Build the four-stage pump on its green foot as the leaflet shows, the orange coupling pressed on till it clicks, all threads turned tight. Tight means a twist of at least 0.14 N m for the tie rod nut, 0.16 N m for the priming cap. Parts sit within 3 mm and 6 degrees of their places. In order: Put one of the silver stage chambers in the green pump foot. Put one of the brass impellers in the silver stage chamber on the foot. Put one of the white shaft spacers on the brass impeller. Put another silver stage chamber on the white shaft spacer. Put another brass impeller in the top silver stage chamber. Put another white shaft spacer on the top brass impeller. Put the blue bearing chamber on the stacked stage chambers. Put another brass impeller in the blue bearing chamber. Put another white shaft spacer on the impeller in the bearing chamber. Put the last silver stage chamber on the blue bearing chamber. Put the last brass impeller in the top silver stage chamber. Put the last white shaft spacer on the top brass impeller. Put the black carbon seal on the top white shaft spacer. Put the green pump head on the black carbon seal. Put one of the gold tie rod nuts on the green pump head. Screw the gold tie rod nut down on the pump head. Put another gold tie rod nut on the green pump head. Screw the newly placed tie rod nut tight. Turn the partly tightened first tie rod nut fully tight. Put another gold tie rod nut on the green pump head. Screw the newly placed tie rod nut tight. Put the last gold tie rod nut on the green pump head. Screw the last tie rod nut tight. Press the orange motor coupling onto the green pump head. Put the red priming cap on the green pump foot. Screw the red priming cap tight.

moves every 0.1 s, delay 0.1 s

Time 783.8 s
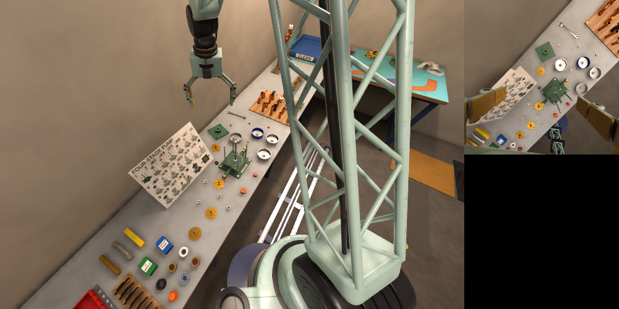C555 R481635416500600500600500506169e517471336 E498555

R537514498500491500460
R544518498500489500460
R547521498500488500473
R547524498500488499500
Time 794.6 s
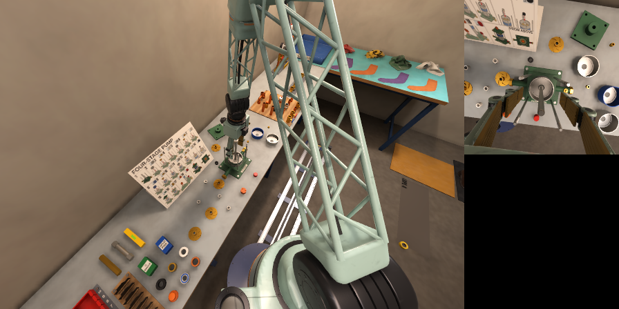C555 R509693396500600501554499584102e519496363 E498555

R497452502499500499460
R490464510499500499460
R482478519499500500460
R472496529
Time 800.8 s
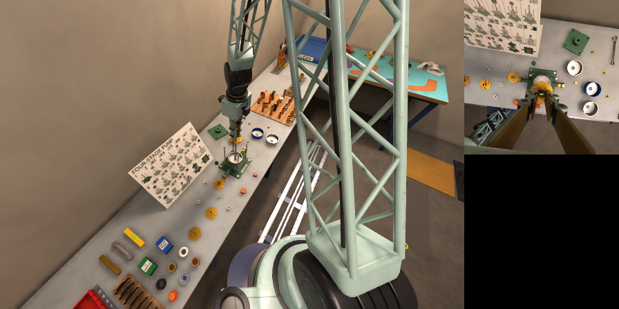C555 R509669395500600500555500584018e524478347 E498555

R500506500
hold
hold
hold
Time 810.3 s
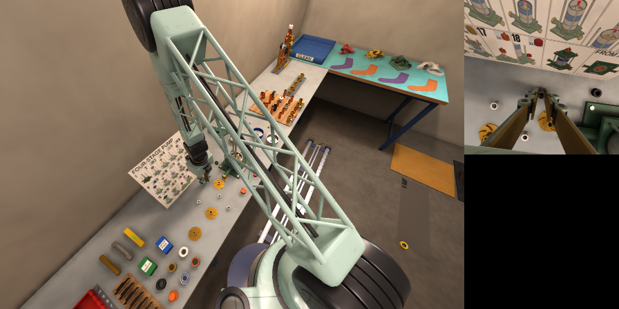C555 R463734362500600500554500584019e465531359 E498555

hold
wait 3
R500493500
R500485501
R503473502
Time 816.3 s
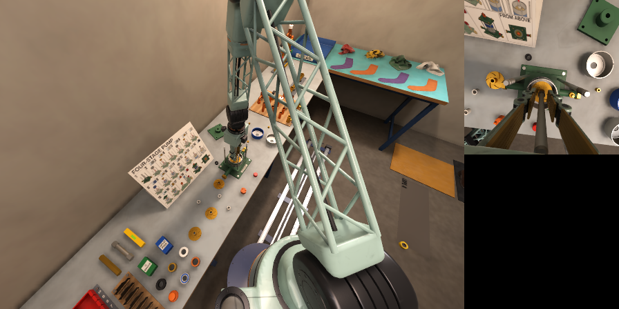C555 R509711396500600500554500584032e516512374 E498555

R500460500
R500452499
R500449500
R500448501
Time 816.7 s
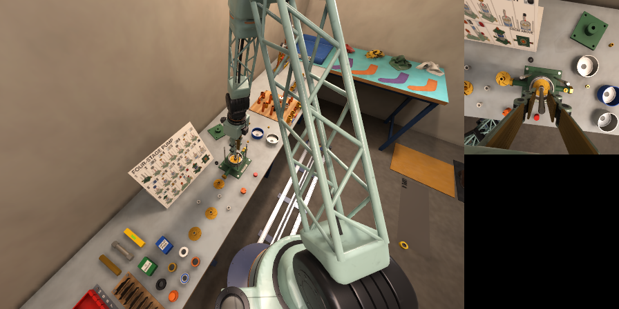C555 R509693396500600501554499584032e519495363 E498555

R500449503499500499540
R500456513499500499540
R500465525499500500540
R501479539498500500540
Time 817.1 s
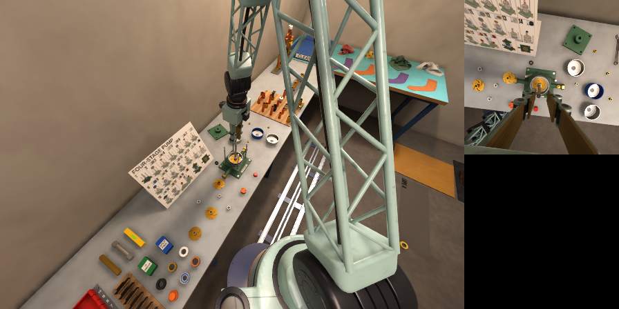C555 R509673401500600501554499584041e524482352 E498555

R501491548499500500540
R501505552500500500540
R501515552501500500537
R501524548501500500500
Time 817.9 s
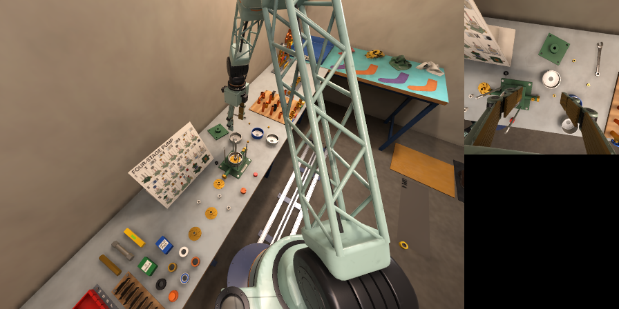C555 R510688440500600498554502584106e526508374 E498555

R500549523
R500550517
R500548511
R500539505
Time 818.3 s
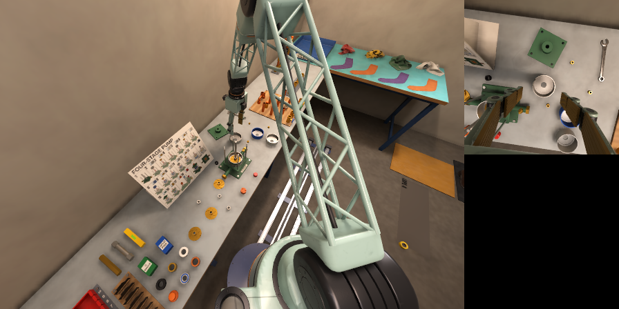C555 R510711448500600498554502584106e524526385 E498555

R500528502
R500519501
R500513500
R500507499
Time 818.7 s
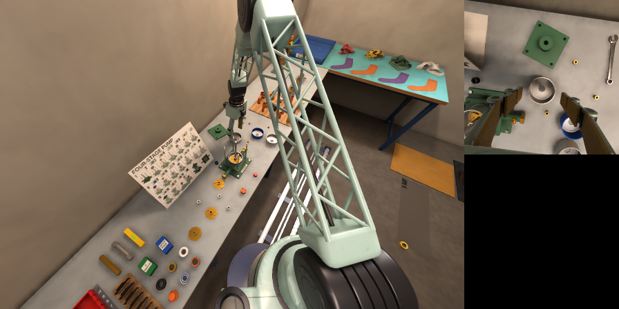C555 R510718449500600499554500584106e524533388 E498555

hold
hold
hold
R500507501
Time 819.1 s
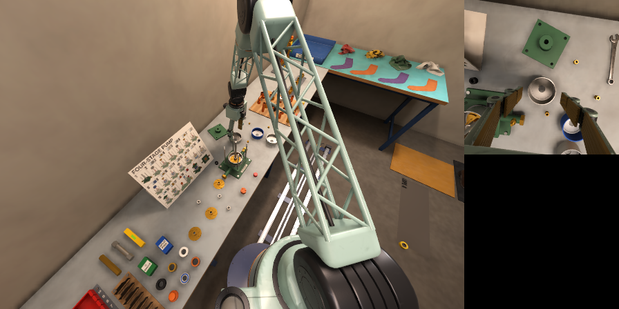C555 R510718448500600500554500584106e524533388 E498555

R500514501
R499519501
R499519500
R500518500
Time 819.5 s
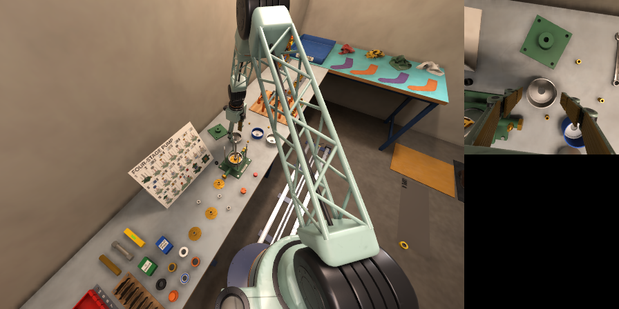C555 R510726449500600500554500584106e523539390 E498555

R500514500
R500507500
R500502500
hold
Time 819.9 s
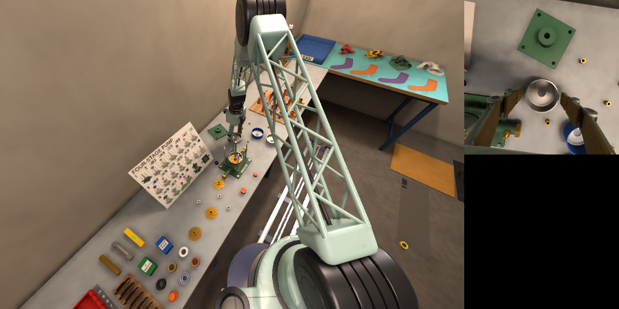C555 R510730449500600500554500584106e523543392 E498555

R500500500500500500476
R500500500
hold
hold
hold
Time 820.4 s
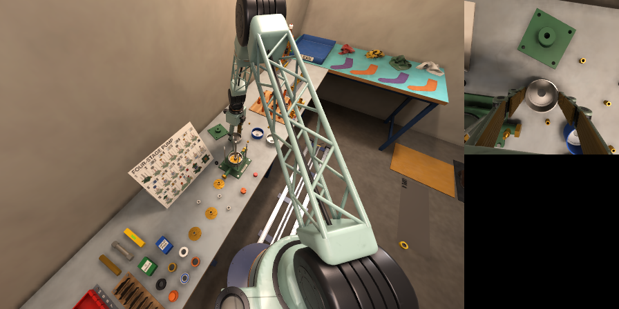C555 R510730449500600500554500584089e523543392 E498555

hold
hold
R500500500500500500490
hold
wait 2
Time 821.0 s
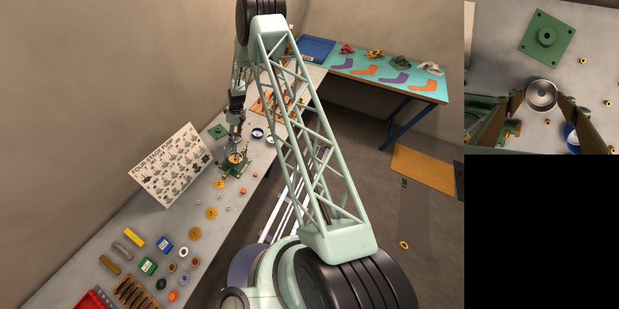C555 R510730449500600500554500584088e523543392 E498555

hold
hold
R500493500
R500484500
R500469499
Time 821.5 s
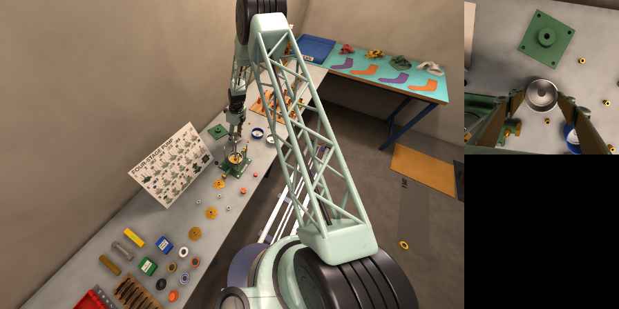C555 R510725449500600500554500584088e523540391 E498555

R500458497
R500449493
R500446490
R499446486
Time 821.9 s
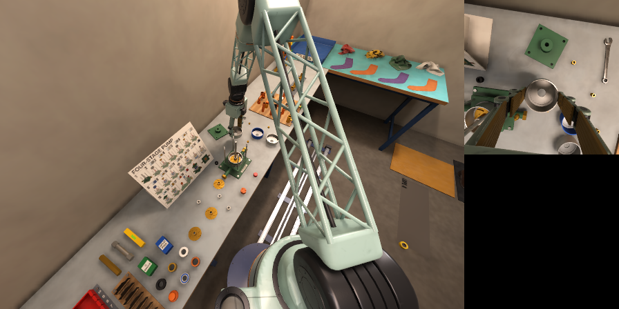C555 R510703445500600501554499584088e524522383 E498555

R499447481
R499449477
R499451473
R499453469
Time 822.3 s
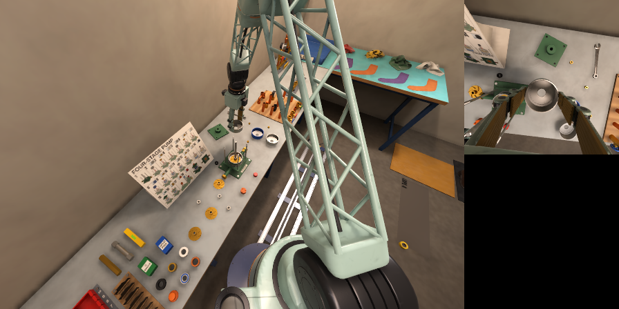C555 R510684436500600502554499584088e526502370 E498555

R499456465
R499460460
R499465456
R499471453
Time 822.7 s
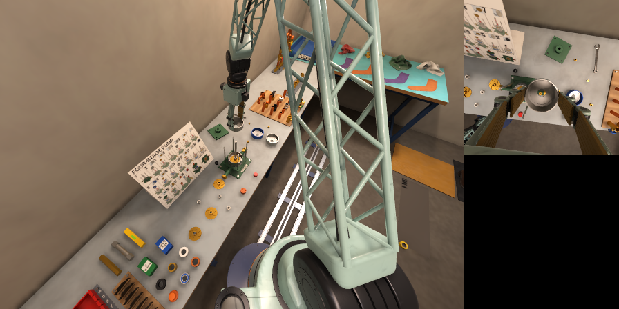C555 R509665417500600502554498584087e526484354 E498555

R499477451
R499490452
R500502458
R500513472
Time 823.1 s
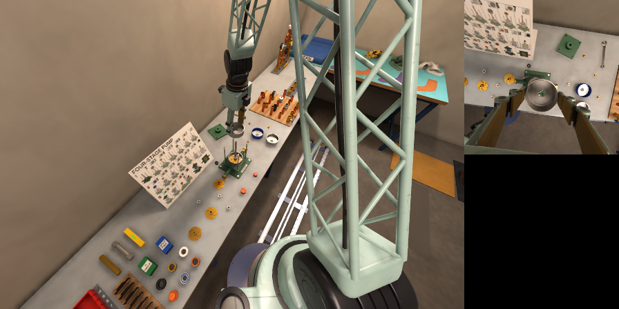C555 R509661400500600502554498584087e526474343 E498555

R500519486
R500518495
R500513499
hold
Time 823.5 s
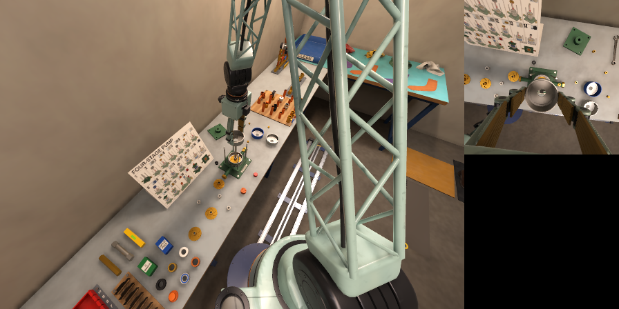C555 R509668396500600499554500584087e524478347 E498555

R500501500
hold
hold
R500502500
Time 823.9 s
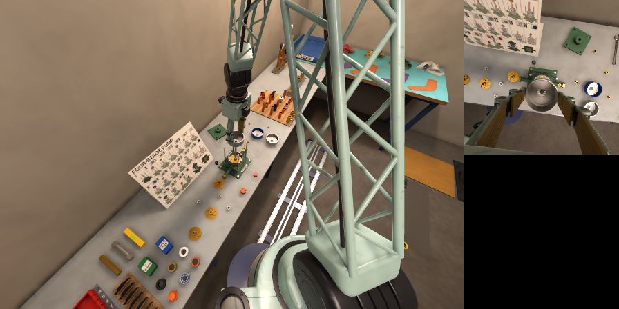C555 R509669396500600500554500584087e524478347 E498555

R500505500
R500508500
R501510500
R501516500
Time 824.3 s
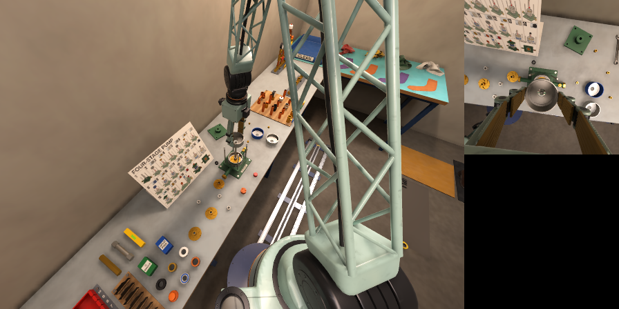C555 R509672396500600500554500584087e523480350 E498555

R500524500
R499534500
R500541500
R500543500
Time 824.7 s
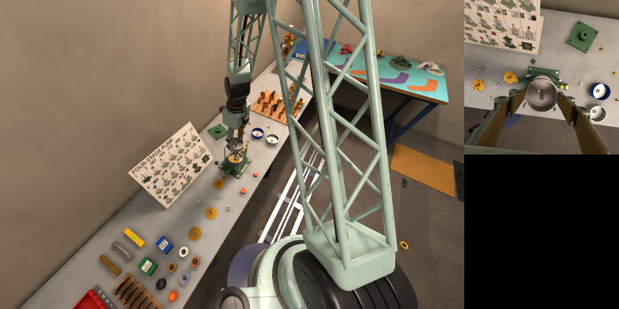C555 R509689396500600499554501584087e520491359 E498555

R500542500
R500539500
R501534500
R501525499
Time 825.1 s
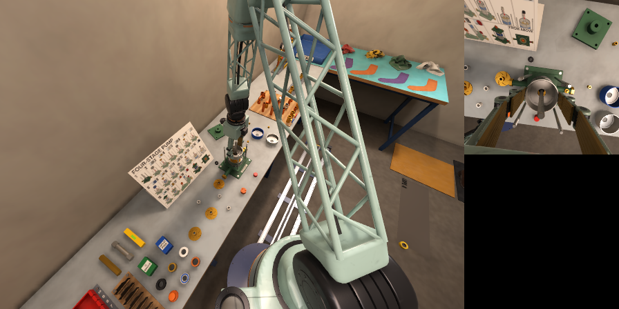C555 R509706396500600499554500584087e517505370 E498555

R500516499
R500509500
R500506500
R500504500
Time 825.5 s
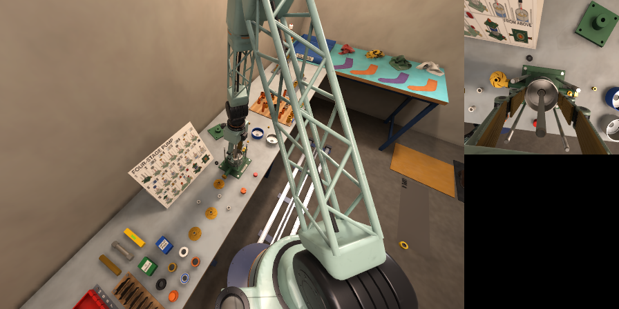C555 R509710396500600500554500584087e516510373 E498555

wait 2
R500500500
R500500500500500500515
R500499500
hold
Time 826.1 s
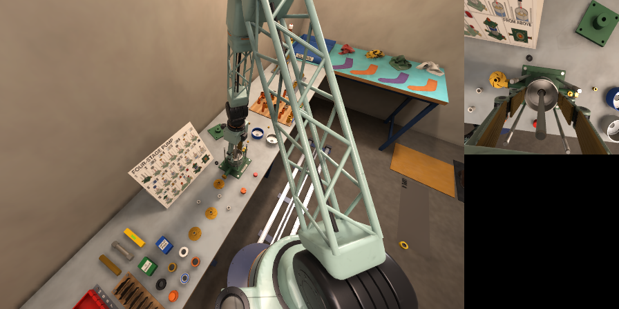C555 R509710396500600500554500584088e516510373 E498555

hold
R500499500
R500494500
R500486499
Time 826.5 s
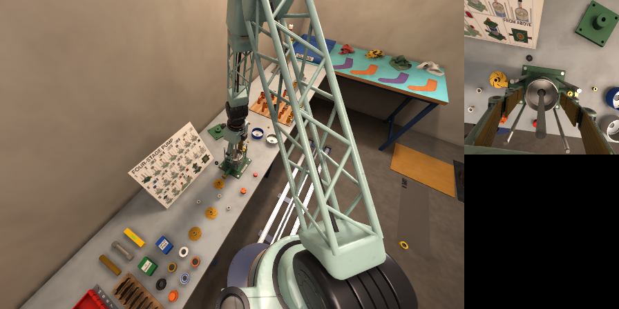C555 R509709396500600500554500584103e516509372 E498555

R500473499
R500462500
R500453500
R500450500
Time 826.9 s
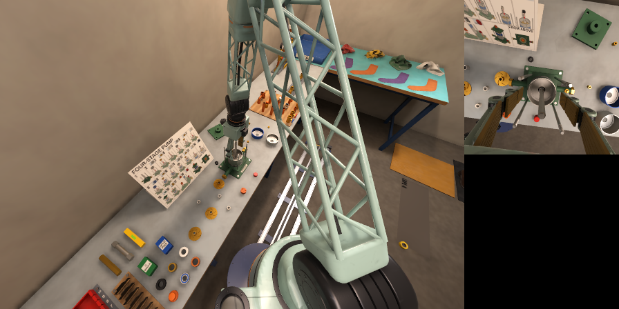C555 R509696396500600500554500584103e519496363 E498555

R498451497
R496455491499500500460
R491466480499500499460
R487478468499500499460
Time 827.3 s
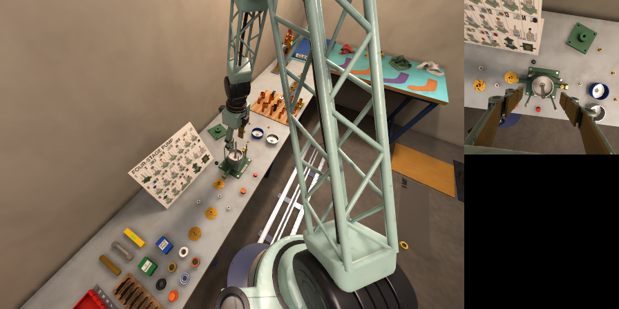C555 R508676393500600501554499584100e521480349 E498555

R482492459499500500460
R481503454499500500460
R481511453499500500469
R480516454
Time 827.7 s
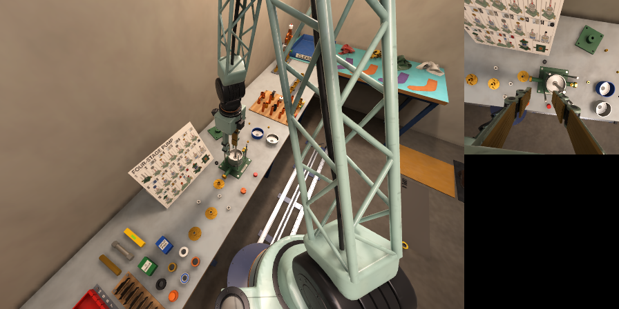C555 R500673375500600501554499584045e512476341 E498555

R482519455
R482522456
R482524456
R483526457
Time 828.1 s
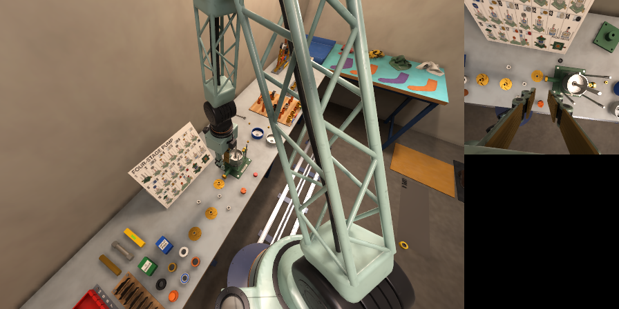C555 R492682355500600501554499584036e498481340 E498555

R484528458
R484530459
R482531459
R483531461
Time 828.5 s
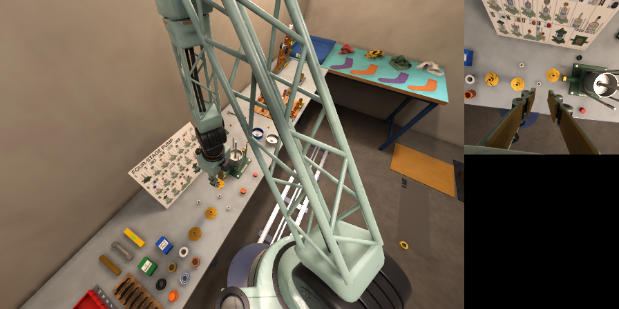C555 R485694337501600501554498584036e479493339 E498555

R484533463
R485535465
R487536468
R489536474
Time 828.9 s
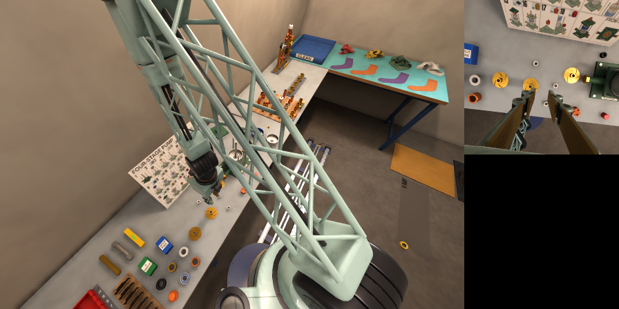C555 R479709321501600501554498584036e457511337 E498555

R493530483
R496523492
R499516498
R500512500
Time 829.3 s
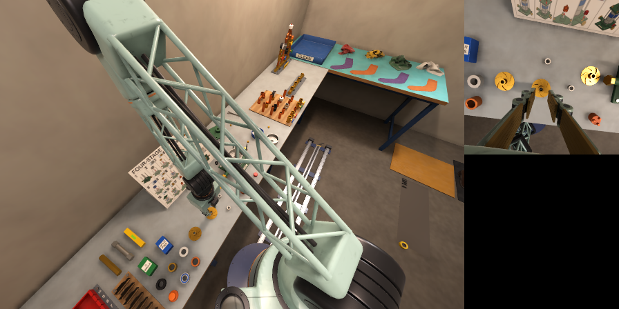C555 R476721314501600501554499584036e447525338 E498555

hold
hold
hold
hold
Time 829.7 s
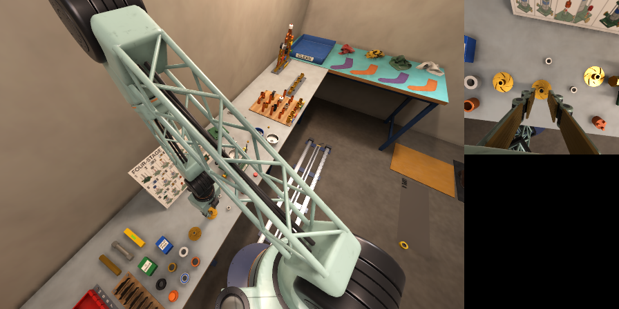C555 R476723314500600500554500584036e447527339 E498555

R500506500
R499511500
R498515501
R498516501
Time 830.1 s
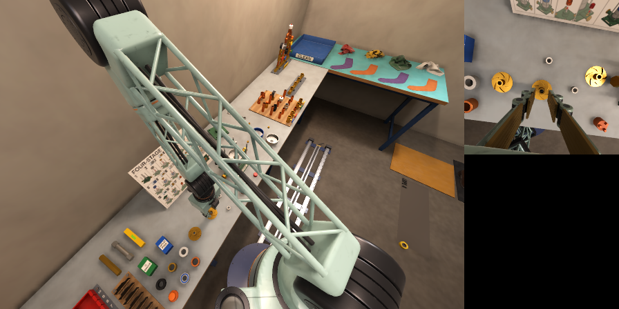C555 R476727314500600500554500584036e446531341 E498555

R499515501
R500512500
hold
hold
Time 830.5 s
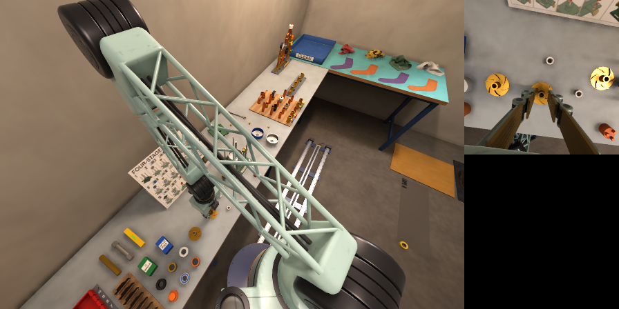C555 R475732315500600500554500584036e444537342 E498555

R500500500
R500501500500500500464
hold
R500500500
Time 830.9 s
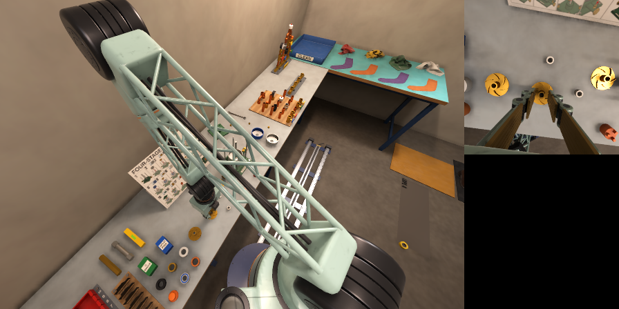C555 R475732315500600500554500584035e444537342 E498555

hold
hold
hold
hold
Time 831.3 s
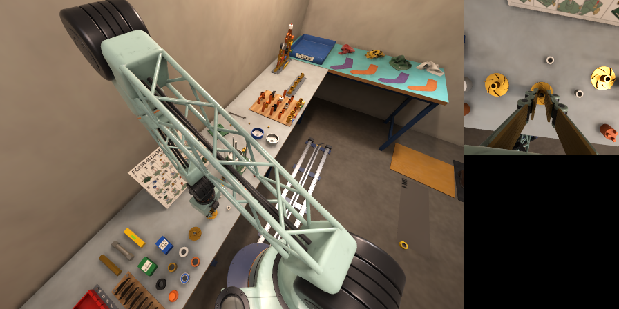C555 R475732315500600500554500584018e444537342 E498555

hold
R500493500
R500485501
R502474505
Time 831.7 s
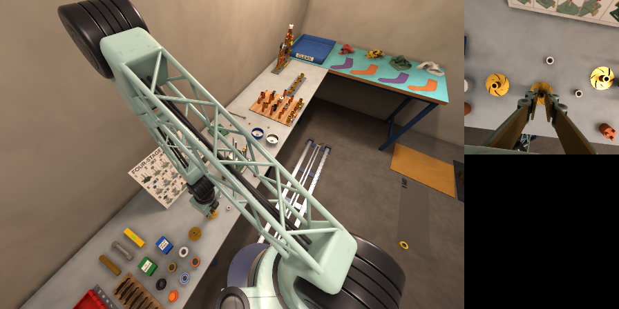C555 R475729315500600500554500584018e445534342 E498555

R505464511
R509459519
R511458526
R513460532
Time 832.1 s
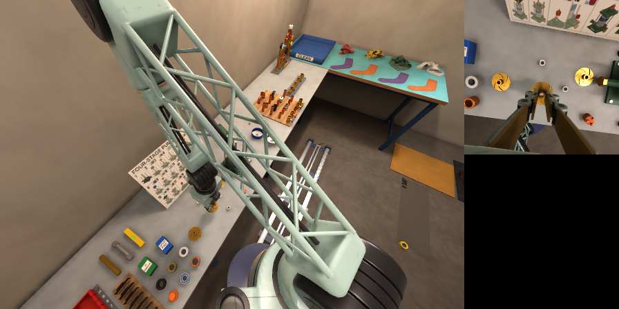C555 R479712322500600500554500584018e460513342 E498555

R515462534
R515464536
R515466537
R515468538
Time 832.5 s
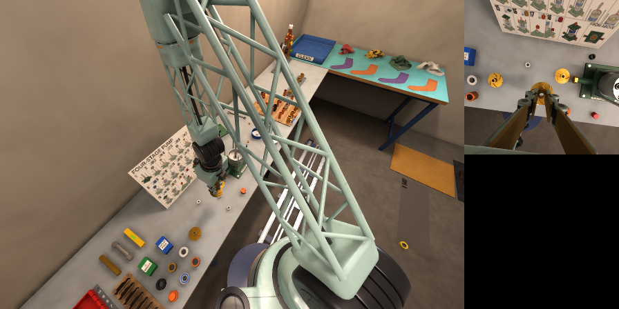C555 R485696338500600499554501584018e483493343 E498555

R515469539
R515470539
R515471540
R516473541
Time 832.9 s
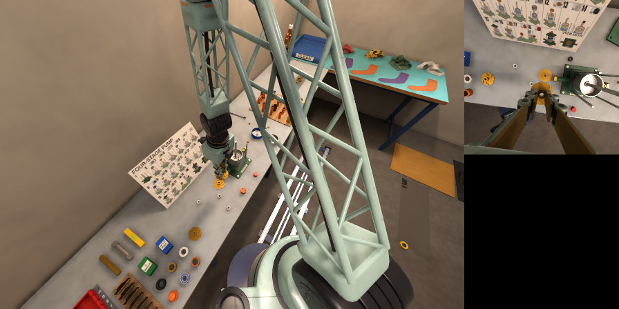C555 R492682355500600499554501584018e501481341 E498555

R519474543
R519474544
R519476544
R519478545
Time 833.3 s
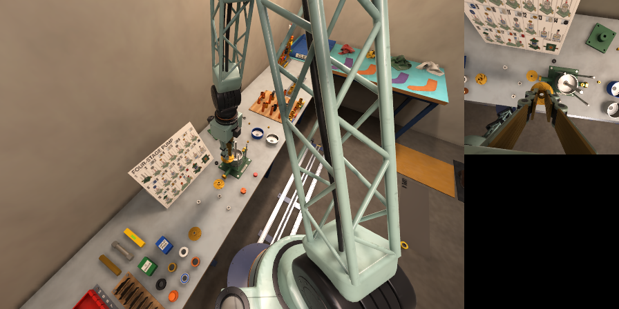C555 R500671374499600499554502584018e515475340 E498555

R520482545
R518489542
R515497537
R510507525
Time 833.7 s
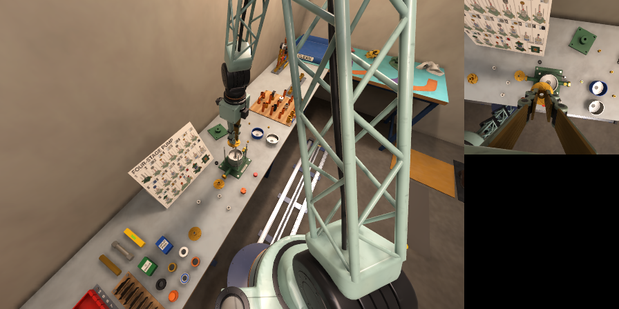C555 R508666394499600498554502584018e524475344 E498555

R505514512
R501514504
R500511500
R500507499
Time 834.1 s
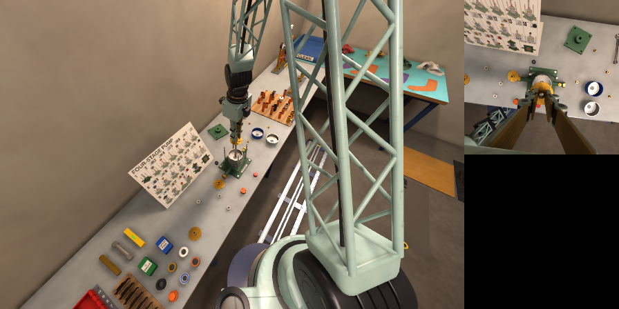C555 R509671396500600500554500584018e524479349 E498555

hold
hold
hold
R499503501
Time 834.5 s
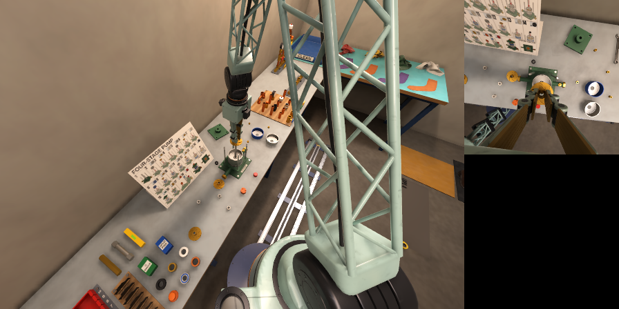C555 R509672395500600500554500584018e524479349 E498555

R499506501
R499510501
R499513500
R500524500
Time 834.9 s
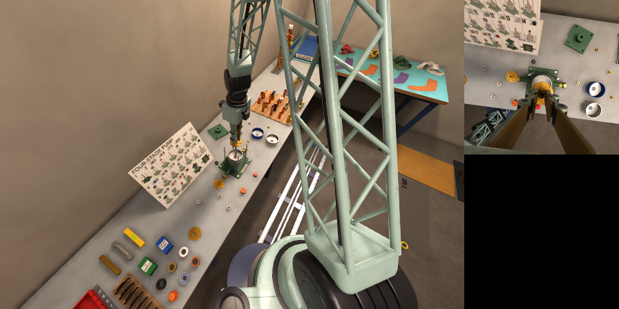C555 R509676396500600500554500584018e522482352 E498555

R500536500
R500548501
R500552500
R500552500
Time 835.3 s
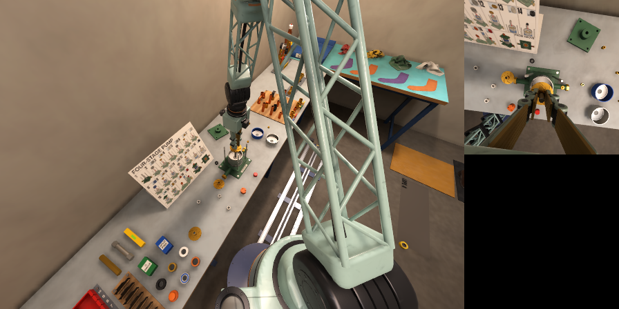C555 R509692396500600500554500584018e519495363 E498555

R500550500
R500539500
R500528500
R500519500
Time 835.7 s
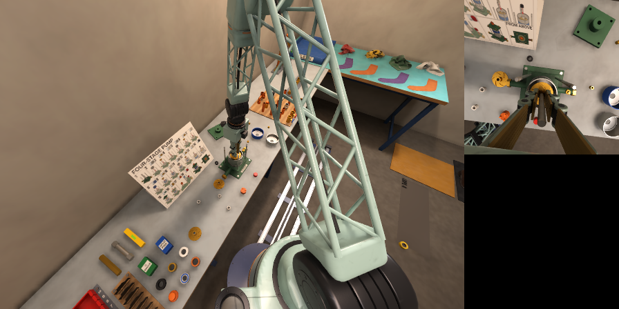C555 R509707396500600500554500584018e516508372 E498555

R500516500
R500516500
R500516500
R500512500
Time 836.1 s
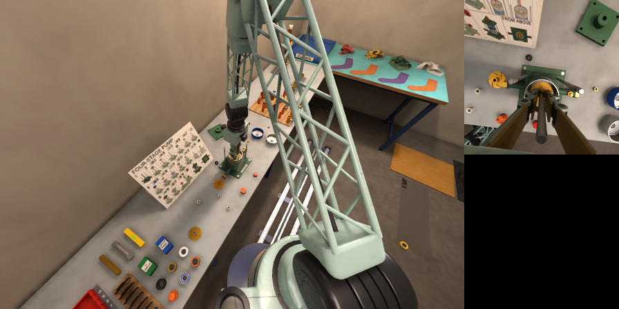C555 R509711396500600500554500584018e516511374 E498555

R500512500
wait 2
R500507500
R500503500
R500500500
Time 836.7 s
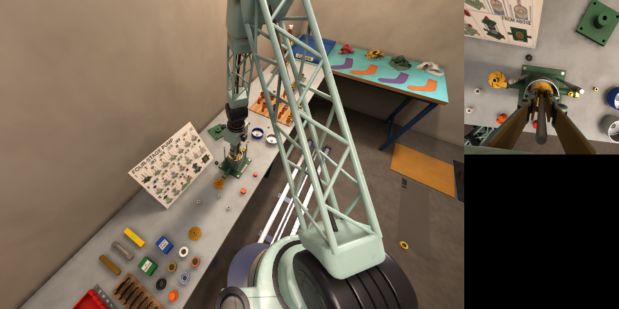C555 R509711396500600500554500584018e516511374 E498555

R500498500
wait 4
R500499500500500500513
hold
R500500500
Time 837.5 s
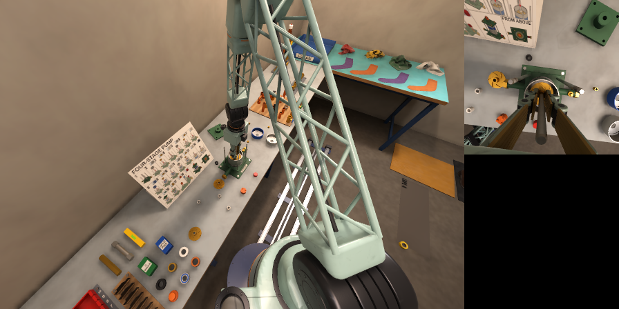C555 R509711396500600500554500584029e516511373 E498555

hold
R500500500
R500494500
R500486500
